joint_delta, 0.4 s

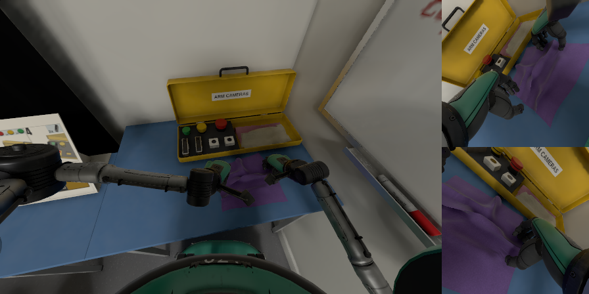R joints -9 22 -7 123 17 -67 5, 408 -197 775, 1 0 -100, 97 24 1, 51, tips 15 13 124, 21 78 126, 4 80 125, -13 76 122, -27 78 109. L joints 68 36 -99 129 19 -79 82, 345 -5 829, 2 0 -100, -95 33 -2, 30, tips 15 -24 125, 21 -69 125, 4 -69 125, -13 -69 122, -27 -71 110. Torso joints 267. Base. Head 0 46. Camera 122 0 1314, 62 0 -78, 0 -100 0

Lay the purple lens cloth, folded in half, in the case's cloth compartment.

R506498497489500505498498t500503500i500499500m500499500r500501500l500500501 L500500501499501501499500t500500500i500500500m500500500r500500500l500500500 B500500500
